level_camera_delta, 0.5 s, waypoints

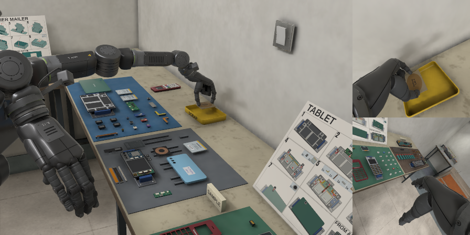R -183 393 538, 0 100 0, 82 0 -58, 96, tips 15 -12 123, 21 106 124, 4 106 125, -13 107 122, -28 104 102. L 140 594 1463, 10 98 -17, -90 2 -44, 34, tips 15 -13 124, 15 -79 126, 6 -45 63, -10 -43 56, -22 -42 51. Base. Camera 647, 1 42 91, 100 -2 0

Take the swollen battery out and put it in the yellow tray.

R500500500500500500500 L491527489500500500485t501476495i502525494m500500500r500500500l500500500 B500500500
